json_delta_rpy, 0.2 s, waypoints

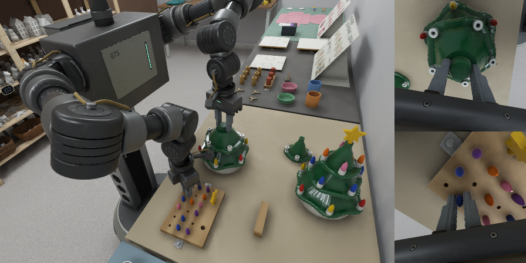R 425 -173 852, -1 0 -100, 89 -45 -1, 12. L 458 33 987, 0 0 -100, -97 24 0, 33. Base. Camera 723 -514 1460, -44 64 -63, 86 51 -8

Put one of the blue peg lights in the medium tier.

{"right": {"position": {"x": 0.1, "y": 0.0, "z": 0.0}, "grip": 0.06}, "left": {"position": {"x": 0.2, "y": -0.1, "z": -1.2}, "rotation": {"roll": 0.0, "pitch": 0.1, "yaw": 0.0}, "grip": 0.49}, "base": {"forward": 0.1, "left": 0.0, "turn_left": 0.0}}
